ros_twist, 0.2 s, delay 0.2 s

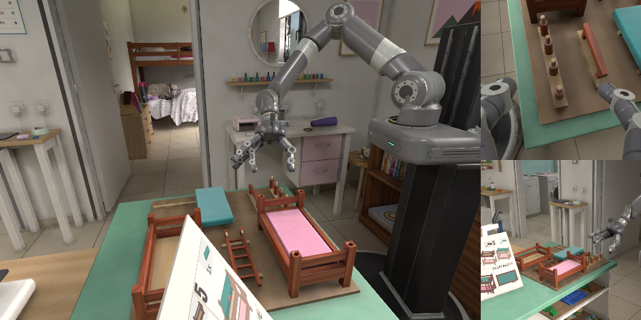R 523 26 101, 5 74 -67, 100 -7 0, 99, tips 0 -66 179, 30 124 157, 0 56 183, -30 123 158. Base. Camera 639 842 438, -1 -93 -36, -100 2 -2

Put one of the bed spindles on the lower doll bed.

twist: {linear: {x: 0.001, y: 0.015, z: -0.043}, angular: {x: 0.00, y: 0.00, z: 0.00}}
gripper: {position: 0.078}
thumb: {thumb_x: 0.000, thumb_y: 0.018, thumb_z: 0.001}
index: {index_x: 0.000, index_y: 0.000, index_z: 0.000}
middle: {middle_x: 0.000, middle_y: -0.076, middle_z: 0.003}
ring: {ring_x: 0.000, ring_y: 0.000, ring_z: 0.000}
cmd_vel: {linear: {x: 0.000, y: 0.000}, angular: {z: 0.00}}
